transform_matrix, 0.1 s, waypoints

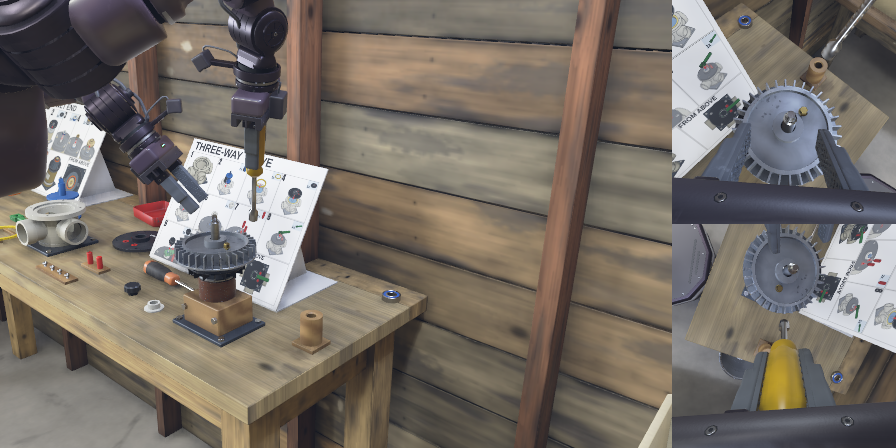R 481 -146 1143, 18 18 -97, 92 32 23, 26. L 492 -7 1043, 31 -57 -76, -88 -47 0, 58. Base. Camera -319 -720 1373, 83 44 -33, 48 -88 3
right matrix: -0.349 0.919 0.184 0.481 0.931 0.318 0.179 -0.146 0.106 0.234 -0.966 1.143; gripper: 0.026
left matrix: 0.353 -0.884 0.307 0.492 -0.672 -0.467 -0.574 -0.007 0.651 -0.003 -0.759 1.043; gripper: 0.058
base: 0.000 0.000 0.000

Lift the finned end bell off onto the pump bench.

right matrix: -0.230 0.875 0.426 0.463 0.953 0.114 0.280 -0.226 0.197 0.471 -0.860 1.150; gripper: 0.000
left matrix: 0.309 -0.912 0.268 0.493 -0.690 -0.409 -0.598 -0.022 0.655 0.000 -0.756 1.035
